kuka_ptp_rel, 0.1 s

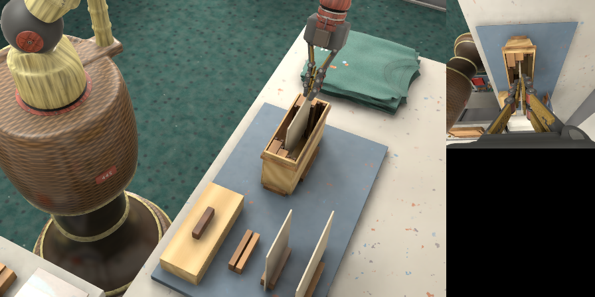R joints -55 40 4 86 -20 63 136, 456 464 219, 13 -34 -93, 94 35 0, 3. Torso joints 244. Camera 995 -317 1116, -47 43 -77, 67 74 0

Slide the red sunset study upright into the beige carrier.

PTP_REL {A1 0.00, A2 0.54, A3 0.43, A4 -0.10, A5 -0.17, A6 -0.82, A7 0.34}
GRIP(0.0)
